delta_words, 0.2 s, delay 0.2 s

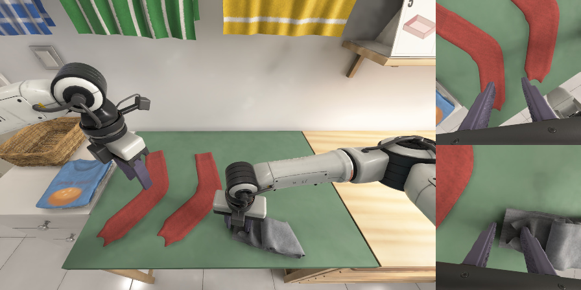R 64 542 180, 6 100 -1, 98 -6 -20, 46. L -214 371 241, 0 100 0, 87 1 -49, 49. Base. Head 0 45. Camera 1341, 0 71 71, 100 0 0

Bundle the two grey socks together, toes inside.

R down 6 L tipaway 0 B500500500 E499499
